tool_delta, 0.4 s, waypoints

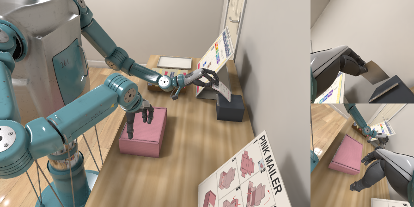R -51 516 632, -1 100 -3, 49 3 87, 81, tips 15 -1 125, 21 94 125, 4 94 125. L 270 532 957, 92 36 -14, -36 93 5, 0, tips 15 -41 124, 22 -50 126, 4 -55 125. Base. Camera 1489, 0 56 83, 100 -1 0

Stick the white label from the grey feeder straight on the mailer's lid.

R500500500500500500501t500501500i500500500m500500500 L542499428502501500500t502486495i499510496m500503499 B500500500
